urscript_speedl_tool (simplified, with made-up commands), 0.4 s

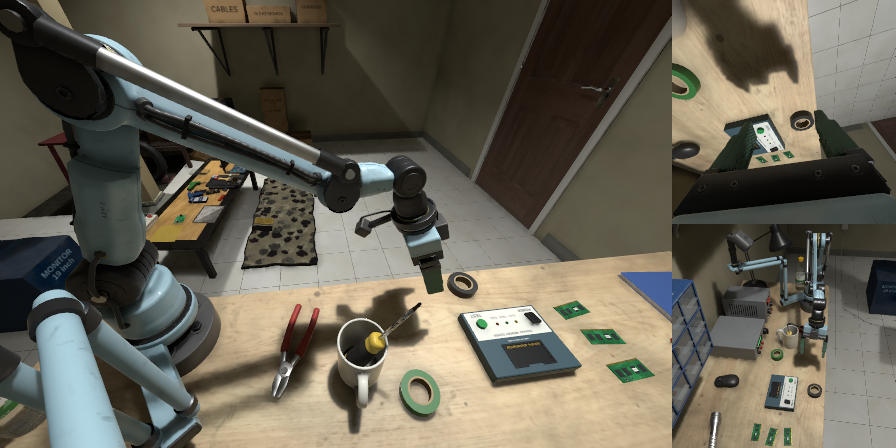R 176 363 310, 37 93 1, -2 0 100, 82. Camera 477, 0 63 77, 100 0 0

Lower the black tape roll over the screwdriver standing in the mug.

speedl(in_tool([-0.155, 0.053, 0.136, 0.01, 0.29, 0.00]), a=5)
rq_move(34)
